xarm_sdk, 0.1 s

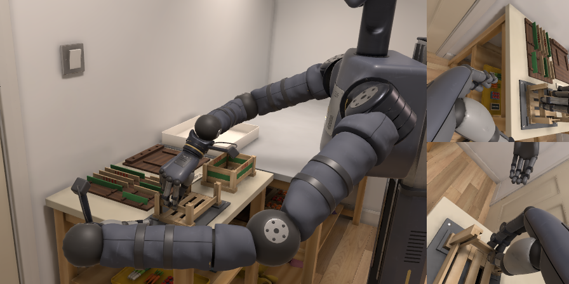R 507 64 66, 20 -1 -98, 43 90 8, 0, tips 15 39 125, 24 54 126, 7 55 125, -10 42 56, -22 42 51. L 567 279 112, -50 -83 -26, -81 33 49, 96, tips 15 12 123, 21 -106 124, 4 -106 125, -13 -107 122, -28 -104 102. Camera 314 1068 609, 9 -94 -34, -99 -11 4
right.set_servo_cartesian([507.1, 63.6, 66.5, 175.4, 10.4, 153.3])
right.set_gripper_position(0)
right.move_thumb(15.0, 39.4, 124.6)
right.move_index(24.0, 53.5, 125.7)
right.move_middle(6.6, 54.8, 124.9)
right.move_ring(-9.8, 42.0, 55.9)
right.move_little(-21.8, 42.0, 50.6)
left.set_servo_cartesian([566.9, 279.4, 112.1, 117.9, -56.5, -54.8])
left.set_gripper_position(850)
left.move_thumb(15.1, 12.0, 123.1)
left.move_index(21.1, -105.7, 124.2)
left.move_middle(4.0, -106.2, 125.3)
left.move_ring(-12.5, -106.9, 121.5)
left.move_little(-28.1, -104.4, 102.2)

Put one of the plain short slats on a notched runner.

right.set_servo_cartesian([507.0, 62.8, 48.3, 175.3, 10.4, 153.4])
right.set_gripper_position(4)
right.move_thumb(16.0, 49.4, 121.4)
right.move_index(22.7, 48.4, 123.8)
right.move_middle(5.7, 50.1, 122.5)
right.move_ring(-10.4, 41.5, 56.5)
right.move_little(-21.4, 42.0, 50.5)
